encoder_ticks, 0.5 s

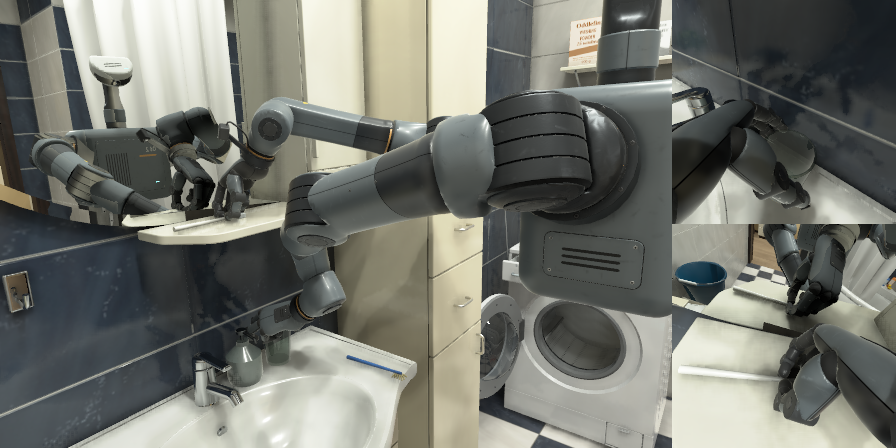R joints 87 9 -44 41 -135 74 -114, 700 156 1221, -1 35 -94, 96 -25 -11, 0, tips 17 35 107, 24 52 109, 6 45 64, -14 43 57. L joints 76 20 -102 53 -150 48 -22, 725 30 926, 53 -41 -75, -62 -78 -1, 83, tips 17 4 124, 28 -96 125, 6 -96 125, -13 -40 67. Torso joints 805. Camera -62 674 1395, 65 -73 -21, -75 -66 -5
3037,2146,1553,2516,513,2891,749,0,17,35,107,24,52,109,6,45,64,-14,43,57,2909,2270,890,2655,338,2596,1797,83,17,4,124,28,-96,125,6,-96,125,-13,-40,67,805

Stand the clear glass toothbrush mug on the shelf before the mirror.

3100,2199,1492,2612,516,2945,789,1,19,39,106,24,48,107,6,45,65,-14,42,57,2907,2268,890,2652,336,2595,1798,67,17,-3,124,28,-86,125,6,-86,125,-13,-40,68,806
